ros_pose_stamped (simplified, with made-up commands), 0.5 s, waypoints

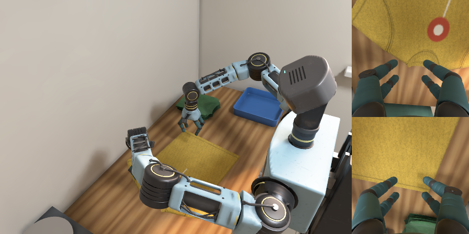R 528 -228 97, -1 0 -100, 99 10 -1, 49, tips 19 -33 131, 19 32 131, -19 32 131, -19 -32 131. L 556 119 102, -1 0 -100, -100 -10 1, 50, tips 19 33 131, 19 -33 131, -19 -33 131, -19 33 131. Base. Camera 57 647 987, 42 -65 -63, -86 -51 -4
right_pose: {position: {x: 0.5283, y: -0.2281, z: 0.0970}, orientation: {x: -0.670, y: -0.742, z: 0.003, w: 0.001}}
right_gripper: {position: 0.0493}
right_thumb: {thumb_x: 0.0186, thumb_y: -0.0330, thumb_z: 0.1307}
right_index: {index_x: 0.0186, index_y: 0.0324, index_z: 0.1309}
right_middle: {middle_x: -0.0186, middle_y: 0.0324, middle_z: 0.1309}
right_ring: {ring_x: -0.0186, ring_y: -0.0324, ring_z: 0.1309}
left_pose: {position: {x: 0.5557, y: 0.1188, z: 0.1017}, orientation: {x: 0.741, y: -0.672, z: -0.002, w: 0.003}}
left_gripper: {position: 0.0496}
left_thumb: {thumb_x: 0.0186, thumb_y: 0.0329, thumb_z: 0.1306}
left_index: {index_x: 0.0186, index_y: -0.0328, index_z: 0.1312}
left_middle: {middle_x: -0.0186, middle_y: -0.0329, middle_z: 0.1312}
left_ring: {ring_x: -0.0186, ring_y: 0.0326, ring_z: 0.1307}
base: {forward: 0.0000, left: 0.0000, turn_left: 0.000}

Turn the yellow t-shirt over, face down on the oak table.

right_pose: {position: {x: 0.5366, y: -0.2599, z: 0.0461}, orientation: {x: -0.750, y: -0.662, z: 0.002, w: -0.002}}
right_thumb: {thumb_x: 0.0186, thumb_y: -0.0333, thumb_z: 0.1307}
right_index: {index_x: 0.0186, index_y: 0.0328, index_z: 0.1310}
right_middle: {middle_x: -0.0186, middle_y: 0.0328, middle_z: 0.1310}
right_ring: {ring_x: -0.0186, ring_y: -0.0328, ring_z: 0.1310}
left_pose: {position: {x: 0.5820, y: 0.0888, z: 0.0467}, orientation: {x: 0.661, y: -0.751, z: 0.002, w: -0.001}}
left_thumb: {thumb_x: 0.0186, thumb_y: 0.0331, thumb_z: 0.1306}
left_index: {index_x: 0.0186, index_y: -0.0329, index_z: 0.1308}
left_middle: {middle_x: -0.0186, middle_y: -0.0329, middle_z: 0.1308}
left_ring: {ring_x: -0.0186, ring_y: 0.0329, ring_z: 0.1308}
base: {forward: -0.0002, left: 0.0000, turn_left: 0.000}
